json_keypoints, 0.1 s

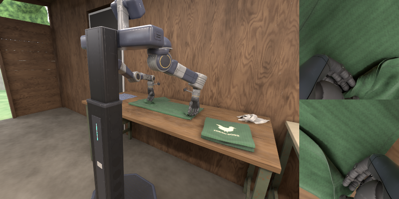R 520 -241 840, -78 0 -63, 63 0 -78, 15, tips 15 31 125, 21 61 125, 4 61 125, -12 61 122, -28 62 109. L 604 238 841, -64 0 -77, -77 0 64, 17, tips 15 -30 125, 21 -62 125, 4 -62 125, -12 -62 122, -27 -63 109. Base. Camera -554 -625 1243, 78 57 -26, 60 -80 2
{"right": {"points": [613.7, -240.3, 915.7, 509.1, -240.8, 854.2, 531.2, -240.8, 826.7], "thumb": [15.0, 31.2, 124.5], "index": [21.0, 61.4, 124.9], "middle": [3.8, 61.5, 125.0], "ring": [-12.2, 60.5, 121.7], "little": [-27.9, 62.5, 109.1]}, "left": {"points": [680.5, 237.6, 933.7, 589.6, 237.9, 853.2, 618.0, 238.0, 829.6], "thumb": [15.3, -30.1, 124.7], "index": [20.9, -61.6, 125.0], "middle": [4.0, -62.3, 124.9], "ring": [-12.2, -61.6, 121.6], "little": [-27.2, -62.5, 109.1]}, "base": [0.0, 0.0, 0.000]}

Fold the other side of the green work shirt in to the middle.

{"right": {"points": [613.3, -240.9, 917.8, 507.5, -241.1, 857.2, 535.2, -241.0, 824.2], "thumb": [15.0, 26.8, 124.4], "index": [21.0, 66.7, 124.9], "middle": [3.8, 66.3, 125.0], "ring": [-12.2, 66.9, 121.7], "little": [-27.9, 68.8, 109.1]}, "left": {"points": [679.6, 238.6, 935.2, 587.2, 238.5, 855.6, 621.1, 238.5, 828.1], "thumb": [15.3, -26.8, 124.1], "index": [20.9, -66.8, 125.0], "middle": [4.0, -66.6, 125.0], "ring": [-12.2, -67.0, 121.6], "little": [-27.3, -69.4, 109.1]}, "base": [0.0, 0.1, 0.000]}
